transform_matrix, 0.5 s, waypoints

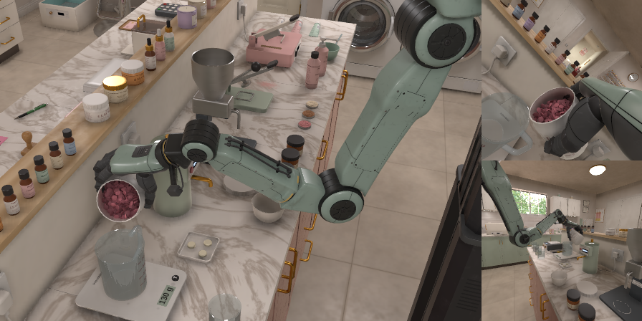R 662 160 221, 30 -14 -94, 95 11 28, 90, tips 21 2 149, 26 111 150, 5 111 150, -16 111 145. Camera 169 987 1002, 21 -78 -59, -96 -28 3
matrix: -0.063 0.953 0.297 0.662 0.985 0.107 -0.137 0.160 -0.163 0.284 -0.945 0.221; gripper: 0.090; thumb: 0.021 0.002 0.149; index: 0.026 0.111 0.150; middle: 0.005 0.111 0.150; ring: -0.016 0.111 0.145

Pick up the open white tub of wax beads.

matrix: -0.049 0.933 0.357 0.657 0.908 0.191 -0.373 0.176 -0.416 0.305 -0.856 0.221; gripper: 0.075; thumb: 0.022 0.047 0.144; index: 0.027 0.088 0.150; middle: 0.005 0.097 0.149; ring: -0.016 0.105 0.146
